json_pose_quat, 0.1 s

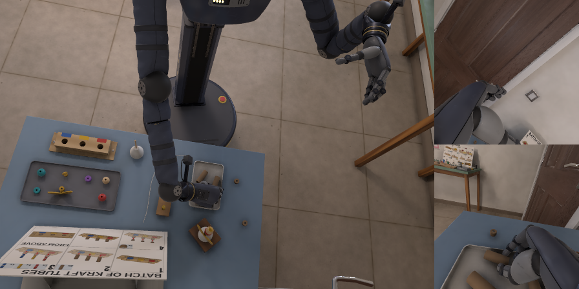R 566 -43 22, -35 34 -87, 46 87 15, 5, tips 15 33 125, 15 63 126, 6 43 74, -10 40 66, -22 39 60. L 456 249 535, 48 -87 -12, -87 -49 5, 96, tips 15 12 123, 21 -106 124, 4 -106 125, -13 -107 122, -28 -104 102. Camera 849 -274 1194, -35 21 -92, 14 98 17
{"right": {"position": [0.566, -0.043, 0.022], "rotation": [0.216, -0.216, -0.944, -0.129], "gripper": 0.005, "thumb": [0.015, 0.033, 0.125], "index": [0.015, 0.063, 0.126], "middle": [0.006, 0.043, 0.074], "ring": [-0.010, 0.040, 0.066], "little": [-0.022, 0.039, 0.060]}, "left": {"position": [0.456, 0.249, 0.535], "rotation": [0.351, 0.654, -0.367, 0.561], "gripper": 0.096, "thumb": [0.015, 0.012, 0.123], "index": [0.021, -0.106, 0.124], "middle": [0.004, -0.106, 0.125], "ring": [-0.013, -0.107, 0.122], "little": [-0.028, -0.104, 0.102]}}

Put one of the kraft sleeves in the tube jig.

{"right": {"position": [0.567, -0.043, 0.022], "gripper": 0.000, "thumb": [0.016, 0.039, 0.123], "index": [0.016, 0.057, 0.124], "middle": [0.006, 0.043, 0.071], "ring": [-0.010, 0.040, 0.063], "little": [-0.021, 0.039, 0.058]}}
